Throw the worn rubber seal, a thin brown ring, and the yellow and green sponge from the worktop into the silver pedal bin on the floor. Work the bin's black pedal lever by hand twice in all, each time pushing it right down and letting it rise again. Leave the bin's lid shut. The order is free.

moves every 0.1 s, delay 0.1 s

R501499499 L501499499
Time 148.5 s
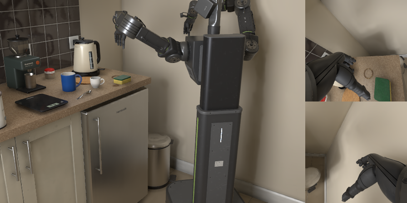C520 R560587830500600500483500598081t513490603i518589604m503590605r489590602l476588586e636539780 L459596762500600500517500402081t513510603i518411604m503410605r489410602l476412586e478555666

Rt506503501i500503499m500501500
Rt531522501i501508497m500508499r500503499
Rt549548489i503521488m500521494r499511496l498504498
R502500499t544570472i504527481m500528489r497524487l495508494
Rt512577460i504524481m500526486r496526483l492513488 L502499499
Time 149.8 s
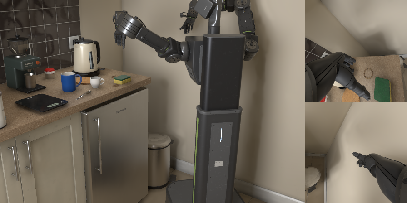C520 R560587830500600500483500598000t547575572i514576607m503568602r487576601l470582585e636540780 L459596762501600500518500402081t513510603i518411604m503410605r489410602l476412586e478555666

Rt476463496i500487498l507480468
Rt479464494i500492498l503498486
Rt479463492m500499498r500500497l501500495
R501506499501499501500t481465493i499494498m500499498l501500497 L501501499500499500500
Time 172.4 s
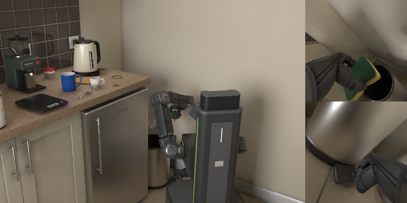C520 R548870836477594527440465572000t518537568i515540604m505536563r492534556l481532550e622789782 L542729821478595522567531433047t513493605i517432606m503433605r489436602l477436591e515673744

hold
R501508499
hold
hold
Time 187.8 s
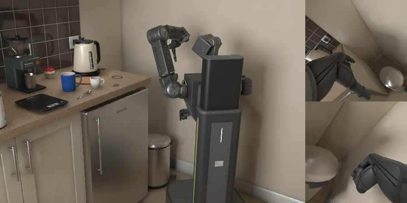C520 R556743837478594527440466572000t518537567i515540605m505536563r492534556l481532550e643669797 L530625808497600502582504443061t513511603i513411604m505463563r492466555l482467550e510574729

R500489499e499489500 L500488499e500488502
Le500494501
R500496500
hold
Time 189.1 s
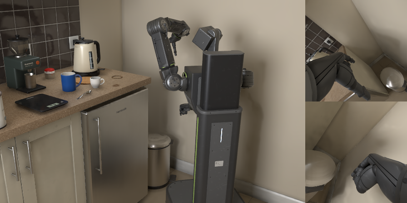C520 R556733837478594527440465572000t518537567i515540605m505536563r492534556l481532550e642660797 L530614808497600502582504443061t513511603i513411604m505463563r492466555l482467550e510564729

R500469500e500471501 L500469499e500473501
R500472500e500473500 L500473499e500473501
R500472499e500473500 L500472499e500473501
R500472499e500473500 L500472499e500473501
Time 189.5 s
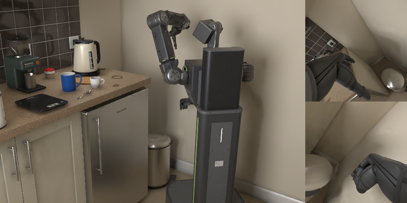C520 R556723837478594527440466572000t518537567i515540605m505536563r492534556l481532550e643650798 L530604808497600502582504443061t513511603i513411604m505463563r492466555l482467550e510555729

R501472499e500473500 L501472498e500473501
R501472499e500473500 L501472498e500473501
R500473499e499473500 L500474499e500473501
R500477500e498476499 L500478499e500474502
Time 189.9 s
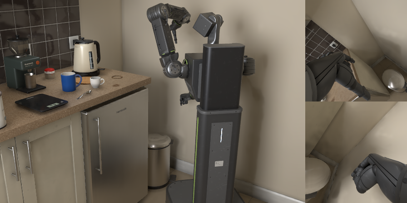C520 R556714837478594527440466572000t518537567i515540605m505536563r492534556l481532550e643641797 L530595808497600502582504443061t513511603i513411604m505463563r492466555l482467550e510546729

R500485500e497484499 L500485499e500480502
hold
hold
hold
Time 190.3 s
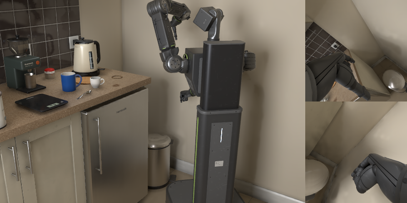C520 R556709837478594527440466572000t518537567i515540605m505536563r492534556l481532550e642635797 L530590808497600502582504443061t513511603i513411604m505463563r492466555l482467550e510539729

L499500499501501500500t500499500i500502501
L491504499502504499500t500494501i500510498
L481509498503508497500t500491500i500516491
L469515498505512496500t500488495i500514489e451517490
L460519497507515495500t500486488i500511488e433530489
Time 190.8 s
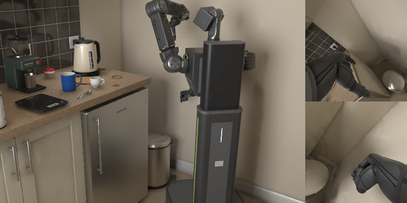C520 R557709837478594527440465572000t518537567i515540605m505536563r492534556l481532550e642635797 L528592808498600504580504440051t513506604i513422603m505463563r492466555l482467550e507539727

L453524497508518494500t500488487i501510494e417548488
L449527497509520493500t500489491i501511498e411566485
L446529497510521493500t501489496i501505500e414583482
L445529497510521493500t501490499i500505500e425593477
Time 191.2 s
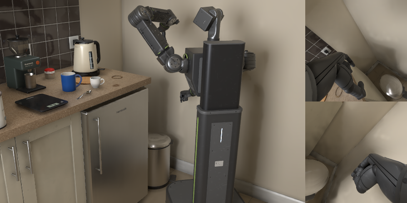C520 R556709837478594527440466572000t518537567i515540605m505536563r492534556l481532550e642635797 L513599808506599511567504426028t513490592i514436591m505463563r492466555l482467550e482553723

L444529497510520493500t500496500i500503500e440597473
L444529497510520493500t500499500e456592468
L441529492508520495500e470584463
L439528486506520497500t500499500
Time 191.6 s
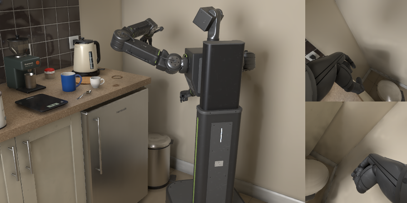C520 R556709837478594527440466572000t518537567i515540605m505536563r492534556l481532550e642635797 L495609808519596519547509412017t513482591i514441592m505463563r492466555l482467550e459584714

L439526477503519501500t500500499i500502499m500500499
R501499499 L442523469500518505500t500497498i501505498m500500498r500500498l501500499
L447519462496515509500t500500499i500501500m501500500r500499500l501500500
L451516457493513513500t501499500i500499500m500500501r500500501
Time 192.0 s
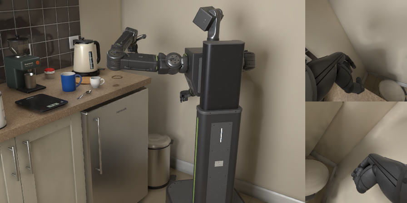C520 R556709837478594527440466572000t518537567i515540605m505536563r492534556l481532550e642635797 L475618801524595519526512404016t514481590i514443591m505463562r492466555l482467550e455605701

L454516453491512514500m500500501r500500501
L455518453490512515500
L460525456491511514500e506515476
L466533463492509512500e507509474
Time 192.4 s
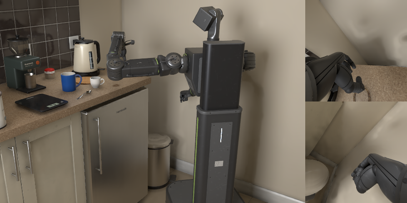C520 R556709837478594527440466572000t518537567i515540605m505536563r492534556l481532550e642635797 L458624786512599509511507401015t514480590i514442591m505463562r492466556l482467550e456615692

L477538473494506509500e507502474
L486538483496504506500
L494533491
L498526496
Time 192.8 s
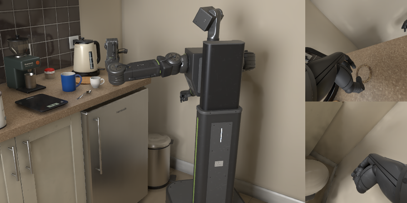C520 R556709837478594527440466572000t518537567i515540605m505536563r492534556l481532550e642635797 L448636776502600501502501400015t514480590i514442591m505463562r492466555l482467550e459618683

L501517498
hold
hold
hold
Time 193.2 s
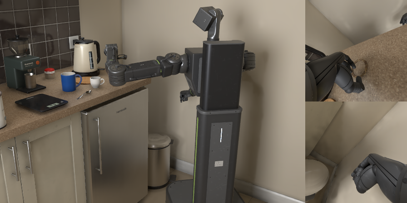C520 R556709837478594527440466572000t518537567i515540605m505536563r492534556l481532550e642635797 L447644775501600500501500400015t514480590i514442591m505463562r492466555l482467550e459618681

hold
hold
hold
L502498499
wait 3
L501499500
L501501500500500501500
L500504500500499501500
L500506499
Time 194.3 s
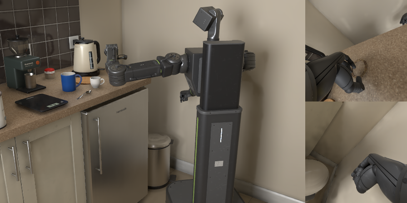C520 R556709837478594527440466572000t518537567i515540605m505536563r492534556l481532550e642635797 L448644775500600500501500400015t514480590i514442591m505463562r492466555l482467550e459618681

L499506499
L499506499
L499506499
L500506499
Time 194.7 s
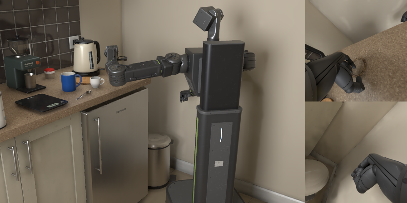C520 R556709837478594527440466572000t518537567i515540605m505536563r492534556l481532550e642635797 L447646775500600500502500400015t514480590i514442591m505463562r492466555l482467550e460618681

L501507499
L501507499
L501507499
L501506499
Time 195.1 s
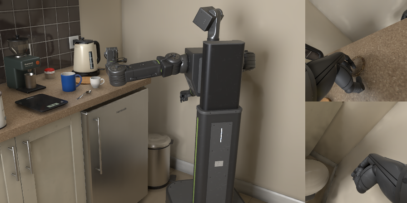C520 R556709837478594527440466572000t518537567i515540605m505536563r492534556l481532550e642635797 L447649775500600500502500400015t514480590i514442591m505463562r492466555l482467550e460618680

L501506499
L502506499
L502506500
L501506500
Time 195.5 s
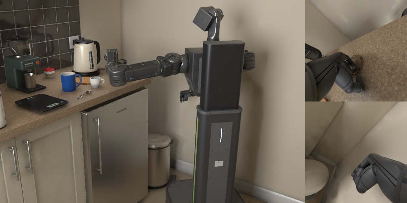C520 R556709837478594527440466572000t518537567i515540605m505536563r492534556l481532550e642635797 L447651775500600500502500400015t514480590i514442591m505463562r492466555l482467550e460619680

L501499499i500499501
Lt500499501
Li500499502
Li499499502
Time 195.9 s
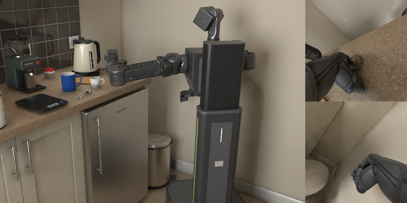C520 R556709837478594527440466572000t518537567i515540605m505536563r492534556l481532550e642635797 L447651775500600500502500400015t514480590i514442591m505463562r492466555l482467550e460618680

Lt499500501
hold
Lt500497500i500503501
Lt501495499i501505500
hold
L501500499i501505500
